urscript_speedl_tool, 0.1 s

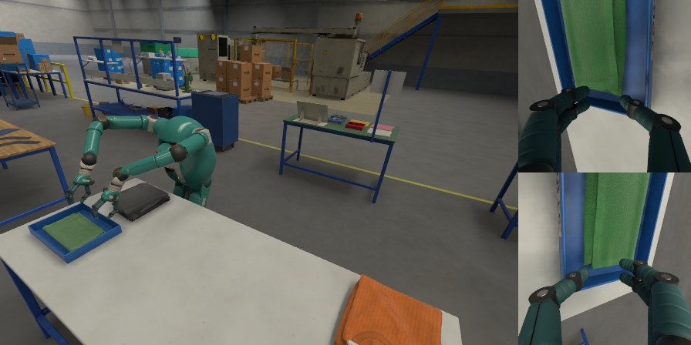R -971 798 1152, -19 84 -51, -30 -55 -78, 42, tips 0 -30 146, 12 29 147, -12 29 147. L -757 800 1019, -36 84 -41, 55 55 63, 42, tips 0 30 146, 12 -29 147, -12 -29 147. Base. Camera 909, 2 45 89, 100 -5 0

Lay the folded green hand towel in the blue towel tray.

speedl(in_tool([-0.024, 0.000, -0.093, 0.00, 0.00, 0.00]), a=5) # right
rq_move(156) # right
set_thumb([0.000, 0.000, 0.000]) # right
set_index([0.000, -0.010, 0.000]) # right
set_middle([0.000, 0.000, 0.000]) # right
speedl(in_tool([-0.027, 0.007, -0.082, 0.00, 0.00, 0.00]), a=5) # left
rq_move(156) # left
set_thumb([0.000, -0.010, 0.000]) # left
set_index([0.000, 0.000, 0.000]) # left
set_middle([0.000, 0.000, 0.000]) # left
set_base([0.000, 0.000, 0.00])
